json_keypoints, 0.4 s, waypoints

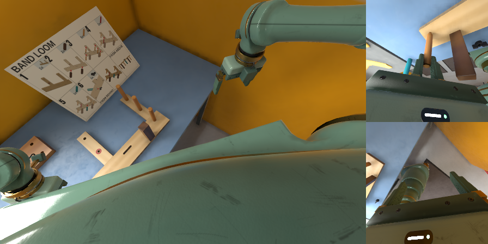R 349 -258 231, -2 0 -100, 1 -100 0, 110. L 160 384 125, -42 8 -90, -17 -99 -1, 17. Base. Camera 110 4 629, 37 -13 -92, -30 -95 2
{"right": {"points": [351.2, -257.1, 351.1, 348.7, -192.6, 230.9, 350.0, -322.6, 231.4]}, "left": {"points": [210.9, 374.8, 233.2, 157.0, 365.9, 124.7, 163.3, 402.7, 125.0]}, "base": [0.0, 0.0, 0.000]}

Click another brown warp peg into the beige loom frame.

{"right": {"points": [351.3, -257.2, 351.1, 348.7, -192.6, 230.8, 350.0, -322.6, 231.3]}, "left": {"points": [211.1, 374.7, 226.3, 158.6, 374.0, 117.9, 161.9, 393.7, 118.0]}}
